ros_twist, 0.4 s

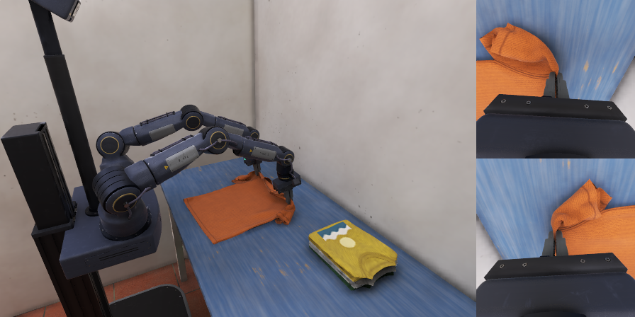R 713 -133 53, 17 0 -99, -99 0 -17, 3. L 713 161 52, 17 0 -99, 99 0 17, 2. Base. Camera 119 -991 731, 35 84 -42, 91 -40 -4

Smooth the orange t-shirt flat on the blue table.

right_twist: {linear: {x: 0.028, y: 0.000, z: -0.022}, angular: {x: 0.00, y: -0.03, z: 0.00}}
right_gripper: {position: 0.000}
left_twist: {linear: {x: 0.027, y: -0.001, z: -0.022}, angular: {x: 0.00, y: -0.02, z: 0.00}}
left_gripper: {position: 0.000}
cmd_vel: {linear: {x: 0.000, y: 0.000}, angular: {z: 0.000}}
